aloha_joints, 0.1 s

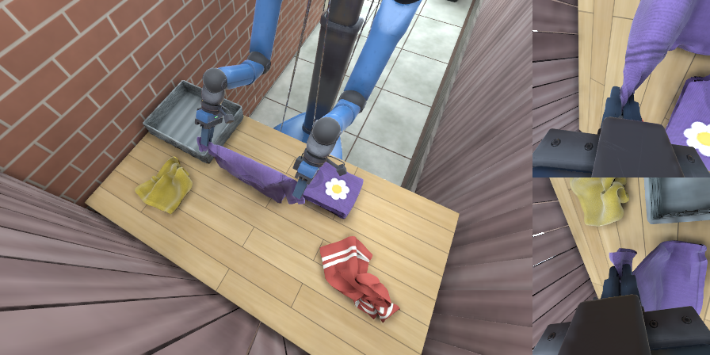R joints -3 21 105 -2 -91 93, 649 -192 207, 56 0 -83, -83 0 -56, 6. L joints -2 25 102 -1 -92 -89, 670 198 227, 57 -1 -82, -82 1 -57, 6. Torso joints 702. Base. Camera 958 272 977, -34 -23 -91, -50 86 -3
[-0.033, 0.430, 1.776, -0.011, -1.598, -1.550, 0.07, -0.055, 0.359, 1.824, -0.032, -1.583, 1.620, 0.06, 0.702, 0.000, 0.000, 0.000]

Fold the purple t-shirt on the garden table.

[-0.035, 0.472, 1.637, -0.015, -1.564, -1.550, 0.00, -0.052, 0.401, 1.713, -0.026, -1.575, 1.620, 0.08, 0.702, 0.000, 0.000, 0.000]
